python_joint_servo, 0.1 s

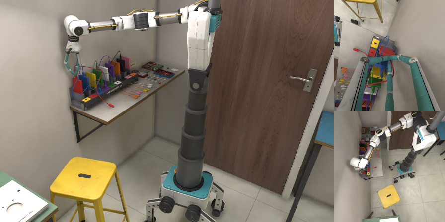R joints 77 -2 -80 51 68 -87 71, 724 59 1040, 11 -2 -99, 94 -32 11, 0, tips 0 -3 200, 4 3 200, -7 7 200. Torso joints 521. Base. Camera -278 1327 1737, 27 -81 -52, -94 -34 4
arm.servo_j([1.352, -0.038, -1.404, 0.892, 1.188, -1.515, 1.239])
arm.gripper.move(0.000)
arm.move_thumb(0.000, -0.003, 0.200)
arm.move_index(0.004, 0.003, 0.200)
arm.move_middle(-0.007, 0.007, 0.200)
torso.move(0.521)
base.move(0.000, 0.000, 0.000)

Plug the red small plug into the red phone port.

arm.servo_j([1.342, -0.048, -1.410, 0.866, 1.190, -1.504, 1.227])
arm.gripper.move(0.001)
arm.move_thumb(0.000, 0.007, 0.197)
arm.move_index(-0.007, -0.004, 0.195)
arm.move_middle(0.004, -0.003, 0.195)
